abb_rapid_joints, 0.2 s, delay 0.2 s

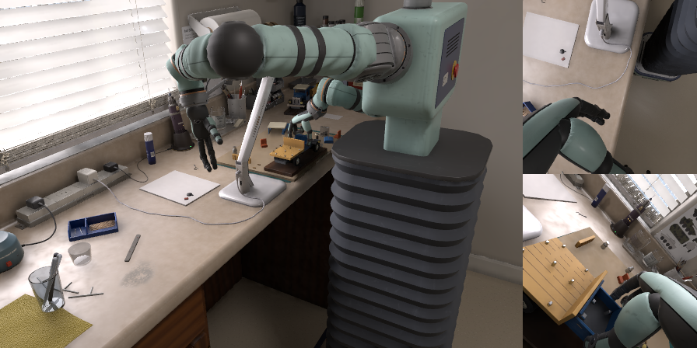R joints 13 26 -44 125 35 -114 93, 352 -111 73, 0 -1 -100, 100 -5 0, 34, tips 13 8 105, 13 71 105, 5 37 53. L joints 68 89 -76 112 134 -114 45, 300 398 231, -71 41 -57, -49 29 82, 81, tips 13 10 103, 18 -89 104, 3 -90 105. Torso joints 408. Base. Camera -273 1112 612, 49 -76 -43, -85 -52 -4
T_ROB_R: MoveAbsJ [13.3,25.6,-44.1,125.3,34.6,-114.2,92.6], vmax, fine, tool0;
T_ROB_R: g_MoveTo 33.6;
T_ROB_R: Set_thumb [12.9,8.1,104.6];
T_ROB_R: Set_index [13.1,71.4,105.5];
T_ROB_R: Set_middle [5.1,37.2,53.3];
T_ROB_L: MoveAbsJ [67.6,88.7,-75.5,112.5,134.3,-113.9,45.5], vmax, fine, tool0;
T_ROB_L: g_MoveTo 80.6;
T_ROB_L: Set_thumb [12.7,10.3,103.3];
T_ROB_L: Set_index [17.8,-89.0,104.3];
T_ROB_L: Set_middle [3.4,-89.5,105.2];
Set_torso [408.3];
Set_base [0.0,0.0,0.0];

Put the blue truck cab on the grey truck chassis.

T_ROB_R: MoveAbsJ [13.2,26.7,-45.4,123.1,32.4,-110.1,92.2], vmax, fine, tool0;
T_ROB_R: g_MoveTo 18.2;
T_ROB_R: Set_thumb [17.8,51.3,90.5];
T_ROB_R: Set_index [18.0,29.0,91.2];
T_ROB_R: Set_middle [5.1,38.2,52.3];
T_ROB_L: MoveAbsJ [67.7,88.3,-75.6,112.0,134.4,-114.1,45.5], vmax, fine, tool0;
Set_base [0.1,-0.1,0.0];
